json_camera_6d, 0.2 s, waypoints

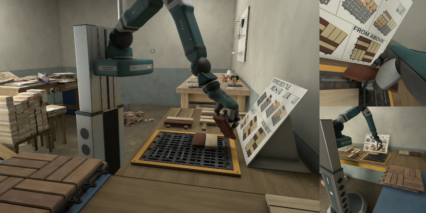R 245 70 857, 0 96 26, 71 19 -68, 26, tips 15 19 124, 15 75 125, 6 45 64. Base. Camera 366, 0 -98 -22
{"arm": {"position": [0.245, 0.070, 0.857], "rotation": [0.707, -0.184, 0.682, 0.707, 0.188, -0.682], "gripper": 0.026, "thumb": [0.015, 0.019, 0.124], "index": [0.015, 0.075, 0.125], "middle": [0.006, 0.045, 0.064]}, "base": [0.000, 0.000, 0.000]}

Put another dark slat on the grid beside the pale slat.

{"arm": {"position": [0.265, 0.057, 0.915], "rotation": [0.356, -0.081, 0.931, 0.911, 0.251, -0.327], "gripper": 0.011, "thumb": [0.016, 0.031, 0.122], "index": [0.017, 0.063, 0.123], "middle": [0.006, 0.045, 0.063]}, "base": [0.000, 0.000, 0.000]}
